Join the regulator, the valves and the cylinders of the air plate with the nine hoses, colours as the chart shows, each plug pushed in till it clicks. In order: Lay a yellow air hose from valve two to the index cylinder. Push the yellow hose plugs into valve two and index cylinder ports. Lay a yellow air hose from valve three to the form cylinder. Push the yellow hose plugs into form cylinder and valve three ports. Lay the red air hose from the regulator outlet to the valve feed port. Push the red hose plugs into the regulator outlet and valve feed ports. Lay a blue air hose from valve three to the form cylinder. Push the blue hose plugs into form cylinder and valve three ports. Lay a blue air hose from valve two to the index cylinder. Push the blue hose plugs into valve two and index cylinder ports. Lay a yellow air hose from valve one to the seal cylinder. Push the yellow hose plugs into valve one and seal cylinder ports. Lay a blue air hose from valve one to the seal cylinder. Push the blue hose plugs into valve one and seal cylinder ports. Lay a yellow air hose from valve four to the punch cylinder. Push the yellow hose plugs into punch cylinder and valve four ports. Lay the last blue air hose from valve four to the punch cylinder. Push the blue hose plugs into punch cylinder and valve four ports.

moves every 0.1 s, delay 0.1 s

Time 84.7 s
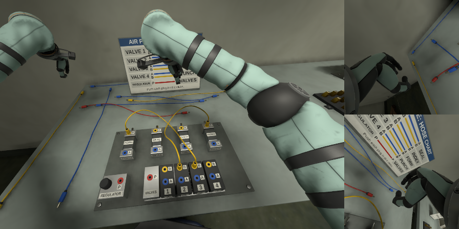C547 R507558348529595496514500599012t514522590i514557592m505536563e551539288 L383558365470595489535500406012t514478590i514443592m505463562e386536278 E509533

R501500499
hold
hold
hold
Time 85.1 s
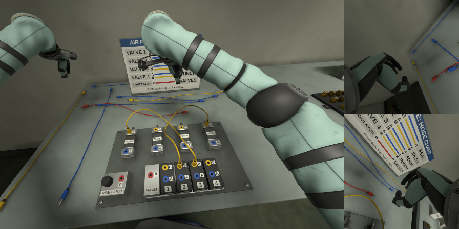C547 R507559349529595495515500599012t514522590i514557592m505536563e551540289 L383559366471595489535500406012t514478590i514443592m505463562e386537279 E509533

hold
hold
R502499498 L501499498500500501500
R503505502500499496500 L500506499499500504500
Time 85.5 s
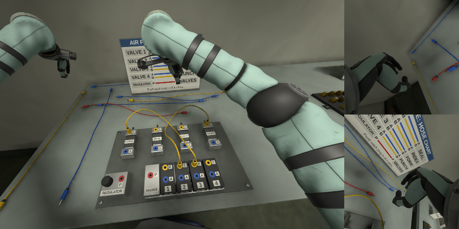C547 R507558349529595496514500599012t514522590i514557592m505536563e551540289 L383558366470595489535500406012t514478590i514443592m505463562e386537280 E509533

R504511505499498492500 L499514498497500507500
R506517507499497489500 L497521497496500510500
R507521509499496487500 L497526497495500513500
R508524510499495485500 L497529497494500515500
